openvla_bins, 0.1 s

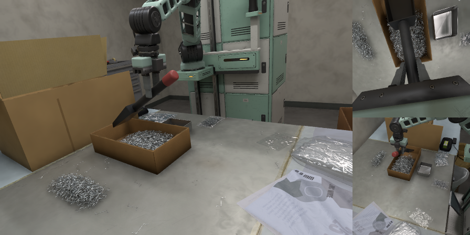R -80 -84 728, 5 92 38, 60 -34 73, 28. Camera 394, -13 -93 -33

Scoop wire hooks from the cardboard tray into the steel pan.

128 129 129 128 129 126 3
